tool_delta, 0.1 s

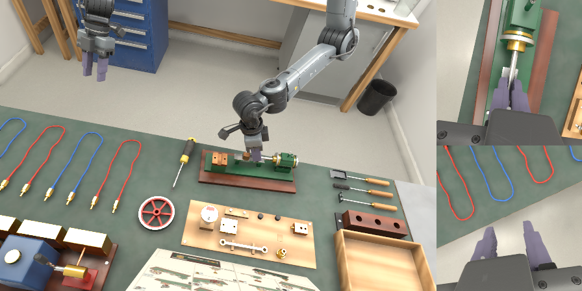R -316 567 674, -16 91 -39, -92 0 39, 40. L 219 690 498, 35 93 -11, -6 -10 -99, 7. Base. Camera 768, 10 79 60, 99 -13 0

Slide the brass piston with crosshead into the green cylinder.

R500499500 L517501507500501501493 B500500500
